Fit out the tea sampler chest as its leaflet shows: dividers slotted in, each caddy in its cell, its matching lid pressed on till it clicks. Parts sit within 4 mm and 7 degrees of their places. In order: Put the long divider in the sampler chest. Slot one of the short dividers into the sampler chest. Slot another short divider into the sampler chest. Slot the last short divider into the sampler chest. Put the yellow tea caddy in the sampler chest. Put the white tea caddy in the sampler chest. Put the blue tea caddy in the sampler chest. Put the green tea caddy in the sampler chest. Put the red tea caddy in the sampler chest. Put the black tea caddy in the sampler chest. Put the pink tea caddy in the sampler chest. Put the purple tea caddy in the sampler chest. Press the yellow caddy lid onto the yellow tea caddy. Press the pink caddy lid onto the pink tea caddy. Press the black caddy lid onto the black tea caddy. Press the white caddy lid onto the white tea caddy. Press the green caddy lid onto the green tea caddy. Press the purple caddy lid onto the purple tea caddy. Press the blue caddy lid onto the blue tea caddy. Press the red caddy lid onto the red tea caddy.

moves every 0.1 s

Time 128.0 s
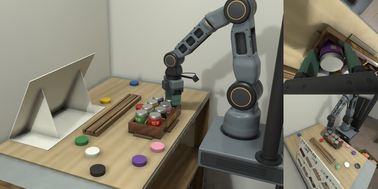C522 R536644578500600501534500406057e590540541

R482470509502488496500
R464477519504476493500
R453486524505469491500
R452492525507466491500
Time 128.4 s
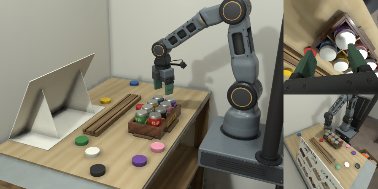C522 R524634584508599506559500419070e583541544

R453497526508466492500
R451500526509466493500
R450503527510465495500
R449505527511465496500
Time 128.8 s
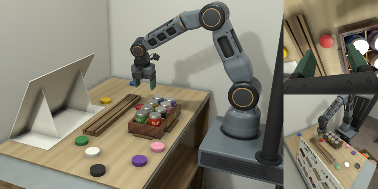C522 R504633595512597523590499457070e567548551

R447507528512465498500
R445509528512466499500
R444512528512466501500
R443515528512467502500
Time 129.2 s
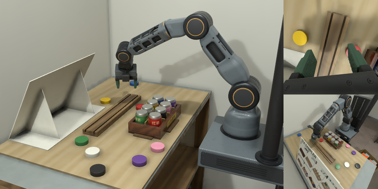C522 R485636606501592539600499498070e554558555

R443521527510471503500
R447525525508476503500
R457526521506483503500
R469524515504490502500
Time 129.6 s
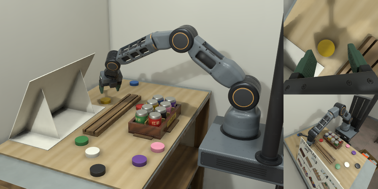C522 R460646618481586548592499538070e542572561

R483516508
hold
R499500501
R500500501500499501500
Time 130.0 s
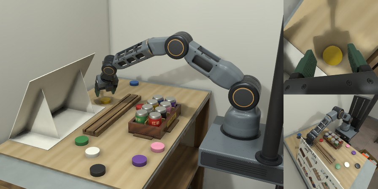C522 R456650620479585549591499542070e539577562

hold
hold
R500506500
R499513500500501500500
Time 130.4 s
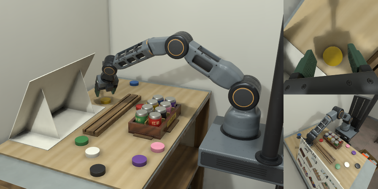C522 R456651620478585548591500542070e539577563

R500517500
R500515500500500500493
R500511500
R500508500
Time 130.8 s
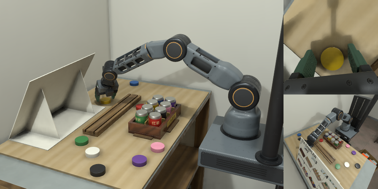C522 R456657620478585548591500542068e537580563

hold
hold
R500500500500500500478
hold
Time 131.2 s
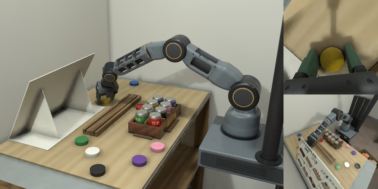C522 R456658620478585548591500542054e537581563

hold
hold
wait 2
R500496500
R502490499
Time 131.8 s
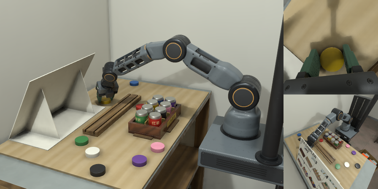C522 R456658620478585548591500542051e537581563

R511479492500501501500
R522472483500503500500
R532469473500504500500
R539473468500505500500
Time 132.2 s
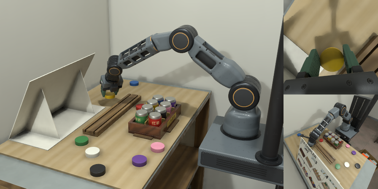C522 R464647613479584549592500539051e544568558

R543477465499506499500
R544480465499506499500
R544483464500506499500
R546484463500506499500
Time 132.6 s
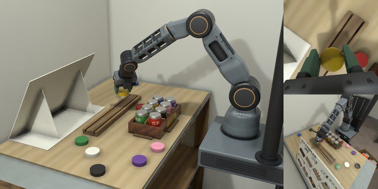C522 R479640601482584550595501533051e559552549

R546486463499505499500
R545488463499505499500
R545490463500505500500
R544491464500505500500
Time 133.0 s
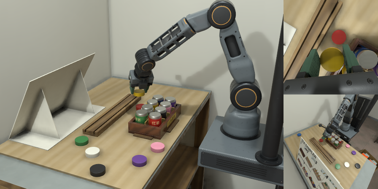C522 R500633583486584552597501525051e575543541

R539493469
R531496476499502499500
R517499486
hold
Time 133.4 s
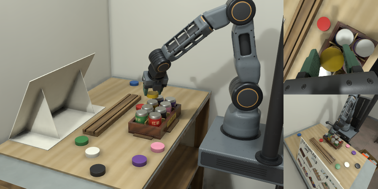C522 R513631573488584552598501522051e587540536

hold
hold
R500507500
R499513501
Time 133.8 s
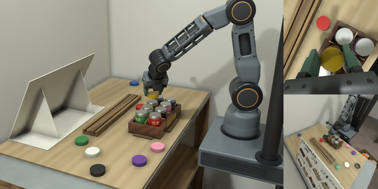C522 R513632573488585552598501522051e587540537

R499515501
R500512500
R500509500
R500508500
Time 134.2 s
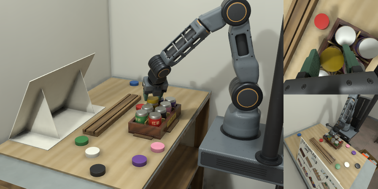C522 R512637573488585552598501522051e583541537

R500509500
R500508500
hold
hold
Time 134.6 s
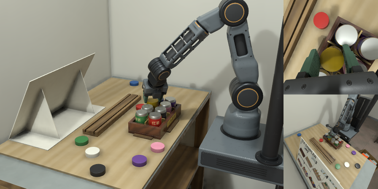C522 R512639573488585552598501522051e581541537

R500502500
R500501500
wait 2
R500501500500501500514
R500501500500501500507
hold
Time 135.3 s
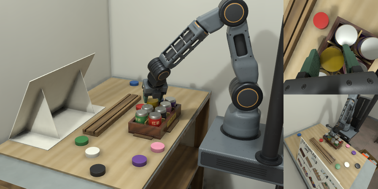C522 R512640573489585552598500521054e581541537

hold
hold
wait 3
R500490500
R501481497500500500512
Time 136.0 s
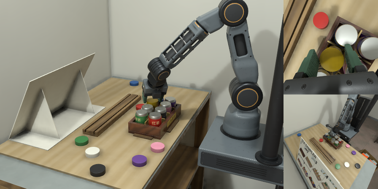C522 R512639573489585552598500521058e582541537

R502480478500503500500
R503487458500506500500
R503494445500508500500
R504500442500510500500
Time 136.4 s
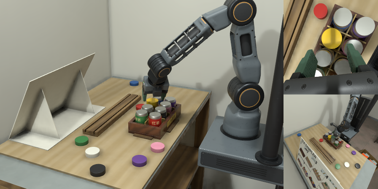C522 R513632558492584553599501514070e586540534

R504506441500510499500
R504510441500509499500
R504513442499509500500
R504517443499508500500
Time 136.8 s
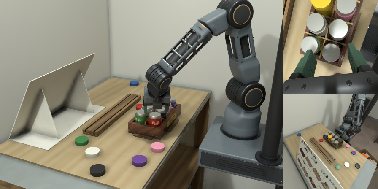C522 R515635534499584554600501500070e579542528

R504523446500507500500
R504528449500506499500
R503529459499505499500
R502526471499503500500
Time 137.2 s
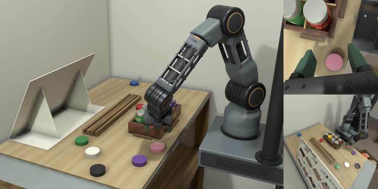C522 R516644515504584554600500492070e569547517

R501516485
R500507495
hold
hold
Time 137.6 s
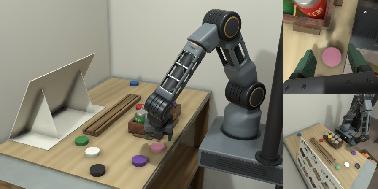C522 R516650510504584554600501491070e567549514

R499506500
R498513500
R498516500
R499515500500500500493
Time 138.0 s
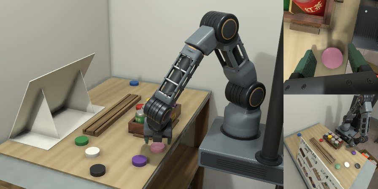C522 R515654510505584553600501491070e564551513

R500512500
R500508500
hold
hold
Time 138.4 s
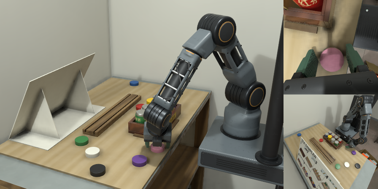C522 R515658510504584553600501491063e562553512

R500500500500500500478
hold
hold
hold
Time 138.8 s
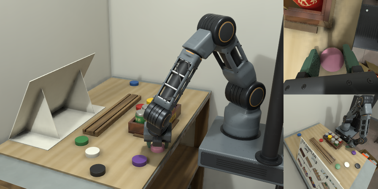C522 R515658510504584553600501491051e562553512

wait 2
R500496501
R500489502
R502473506500503500500
R503458513500508500500
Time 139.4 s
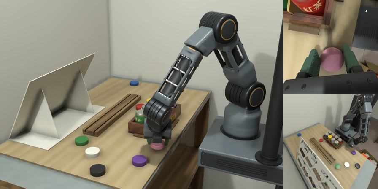C522 R516653511505584553599501489051e565550514

R507453526500517500500
R510456539500525499500
R512464547500531499500
R513472552501535500500
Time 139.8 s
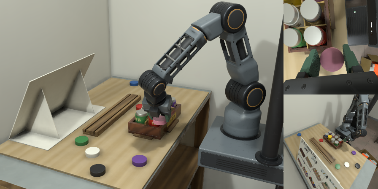C522 R519636522519585549593500464051e574544525

R514482555501537500500
R514489556501537499500
R514495558500536499500
R514499558500533499500
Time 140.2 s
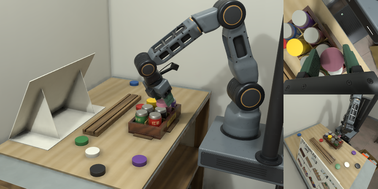C522 R526629548543585531558500418051e576542534

R512504551501525500500
R509507540501516500500
R505505523501508500500
hold
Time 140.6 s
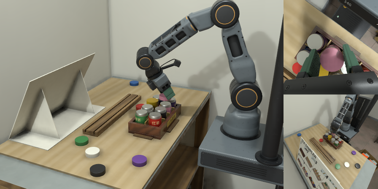C522 R530631565550585519534500406051e575543540

R500501501
hold
hold
hold
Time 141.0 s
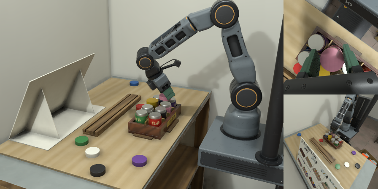C522 R530631565550585519534501406051e575543540

R501507500
R501514500
R501515500
R500511500
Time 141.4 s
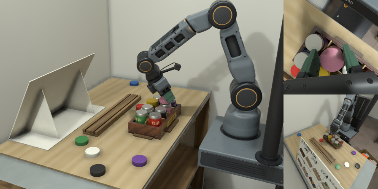C522 R530635565550585519534501406051e573544540

R501509500
R500509500
R500508500
R500507500
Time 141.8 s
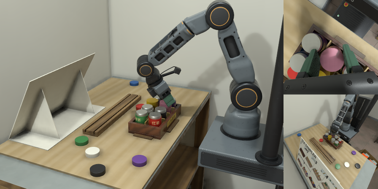C522 R530639565550585519534501406051e571545541

R500504500
hold
R500502500
R500501500
hold
hold
R500500500
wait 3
R500500500500500500514
R500500500500500500507
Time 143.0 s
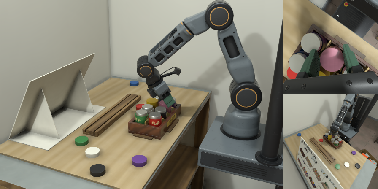C522 R530639565550585519534501406051e571545541

hold
hold
hold
hold
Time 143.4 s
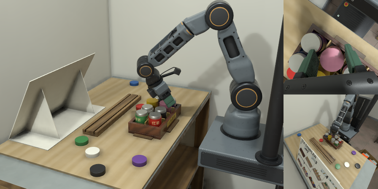C522 R530639565550585519534501406058e571545541

hold
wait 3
R500491500
R498482497500501500512
R487481479500508501500
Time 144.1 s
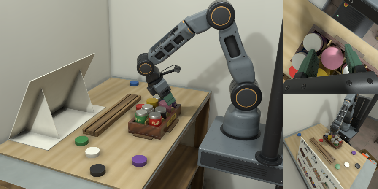C522 R530636564550585519534501406058e572544540

R474488459499515501500
R466494447499519502500
R465498444499521502500
R465500444499523503500
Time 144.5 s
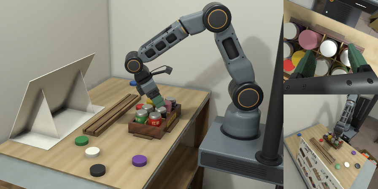C522 R519632548550586508514501401070e566547537

R464502444499523503500
R464503444500522503500
R464505443500522503500
R464507443500522503500
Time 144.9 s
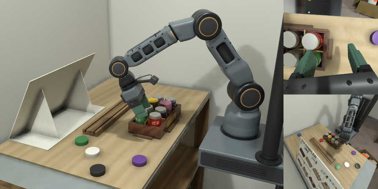C522 R502633522546588491478502402070e556553531

R464508444500521503500
R464510445500521503500
R464511445500520503500
R464514445501519502500
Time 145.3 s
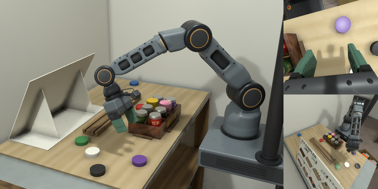C522 R487637499538590480451501413070e546562524

R464516445501518502500
R465520447500516502500
R467523450500513502500
R472525458500509501500
